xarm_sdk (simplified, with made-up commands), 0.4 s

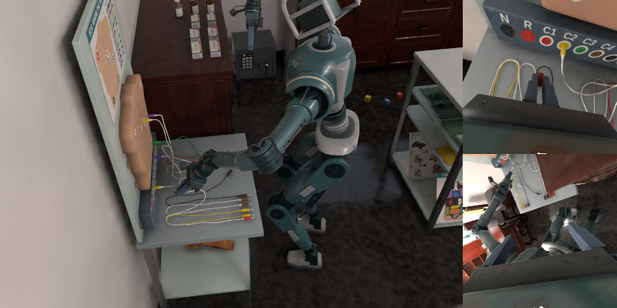R 324 -88 1177, -5 60 -80, 17 -79 -59, 110. L 494 448 818, 64 22 -73, 33 -94 1, 10. Base. Camera -22 1460 2028, 21 -71 -68, -97 -24 -4
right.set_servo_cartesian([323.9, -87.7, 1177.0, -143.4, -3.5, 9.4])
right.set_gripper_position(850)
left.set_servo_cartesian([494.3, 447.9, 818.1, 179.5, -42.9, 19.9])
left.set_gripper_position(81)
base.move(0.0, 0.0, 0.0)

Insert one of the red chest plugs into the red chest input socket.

right.set_servo_cartesian([323.9, -87.6, 1177.6, -143.4, -3.5, 9.5])
left.set_servo_cartesian([549.5, 466.8, 813.3, 180.1, -43.5, 19.7])
left.set_gripper_position(0)
base.move(0.2, 0.0, 0.0)
